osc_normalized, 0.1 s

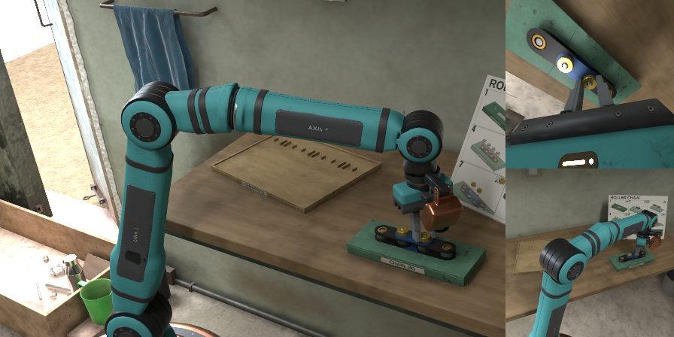R 491 -576 927, 0 0 -100, 92 -40 0, 24. Camera -495 -1451 1809, 49 74 -46, 78 -61 -14

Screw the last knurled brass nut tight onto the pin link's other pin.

[-0.003, 0.000, 0.000, 0.000, 0.001, -0.160, 1.00]
